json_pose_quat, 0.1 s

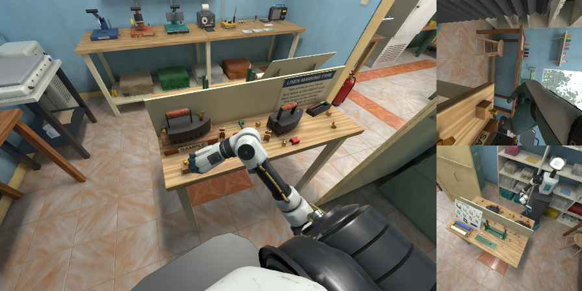R 427 -145 108, 72 26 -64, -34 94 0, 19, tips 15 23 124, 15 70 126, 6 43 74, -10 40 66, -21 39 60. Base. Head -29 47. Camera 75 -41 613, 57 -32 -75, -48 -88 1
{"arm": {"position": [0.427, -0.145, 0.108], "rotation": [0.418, -0.157, 0.892, 0.075], "gripper": 0.019, "thumb": [0.015, 0.023, 0.124], "index": [0.015, 0.070, 0.126], "middle": [0.006, 0.043, 0.074], "ring": [-0.010, 0.040, 0.066], "little": [-0.021, 0.039, 0.060]}, "base": [0.000, 0.000, 0.000], "head": [-0.498, 0.822]}

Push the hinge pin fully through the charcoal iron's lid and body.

{"arm": {"position": [0.432, -0.144, 0.105], "thumb": [0.015, 0.023, 0.125], "index": [0.015, 0.071, 0.126], "middle": [0.006, 0.043, 0.073]}}
